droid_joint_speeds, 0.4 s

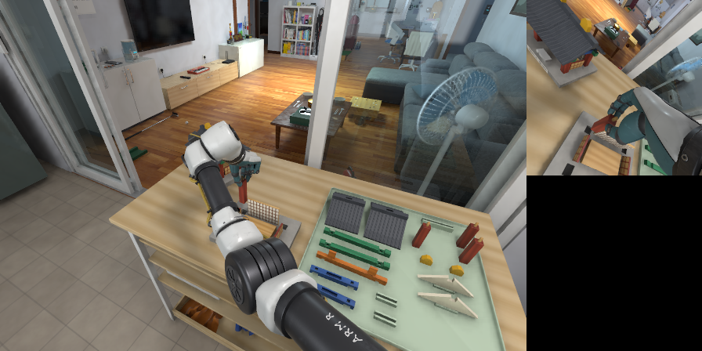R joints 61 -17 47 -39 -84 51, 688 -130 160, 0 0 -100, 74 -67 0, 16, tips 16 32 124, 24 63 125, 7 62 125, -10 43 56, -22 42 50. Torso joints 354. Base. Camera 94 -26 630, 77 -22 -60, -27 -96 1

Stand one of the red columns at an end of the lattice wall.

[-0.11, 0.01, -0.11, -0.04, 0.19, 0.12, 0.99, 0.000, 0.000, 0.000, 0.000, 0.000, 0.000, 0.000, 0.000, 0.000, 0.000, 0.000, 0.000, 0.000, 0.000, 0.000, 0.000, 0.000, 0.000, 0.000]
